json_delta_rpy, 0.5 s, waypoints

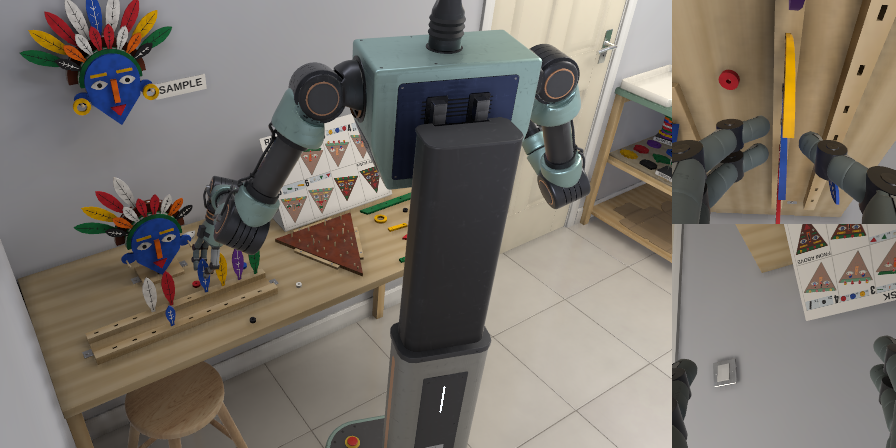R 526 -237 1225, 77 19 -60, -15 98 12, 126, tips 0 -75 146, 12 74 147, -12 74 147. L 321 504 886, -12 32 -94, -94 -34 0, 22, tips 0 20 145, 12 -19 147, -12 -19 147. Base. Camera -1028 451 1979, 79 -18 -58, -21 -98 1

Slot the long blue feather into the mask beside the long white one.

{"right": {"position": {"x": 0.1, "y": -1.2, "z": -0.4}, "rotation": {"roll": 0.4, "pitch": 0.3, "yaw": 0.0}, "index": {"index_x": 0.0, "index_y": -0.1, "index_z": 0.0}, "middle": {"middle_x": 0.0, "middle_y": -0.1, "middle_z": 0.0}}, "left": {"position": {"x": 0.0, "y": 0.0, "z": -6.0}, "rotation": {"roll": -0.1, "pitch": -0.1, "yaw": -0.1}, "grip": 0.16, "thumb": {"thumb_x": 0.0, "thumb_y": -2.0, "thumb_z": 0.0}, "index": {"index_x": 0.0, "index_y": 2.0, "index_z": 0.0}, "middle": {"middle_x": 0.0, "middle_y": 1.9, "middle_z": 0.0}}, "base": {"forward": -0.1, "left": 0.3, "turn_left": 0.0}}
